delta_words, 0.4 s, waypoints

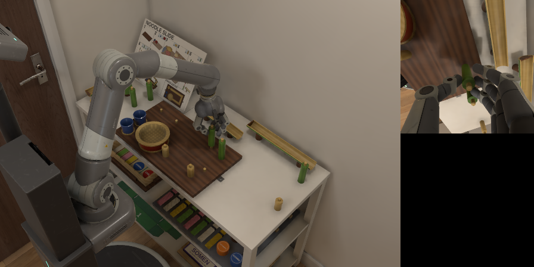R 42 1236 1239, 8 100 3, 92 -9 38, 24, tips 0 -23 176, 30 20 178, 0 24 178, -30 19 177. Base. Camera 1371, 0 71 70, 100 0 0

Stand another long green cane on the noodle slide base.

R down 2 close 15t500504498i500500499m500493498r500500500 B500500500
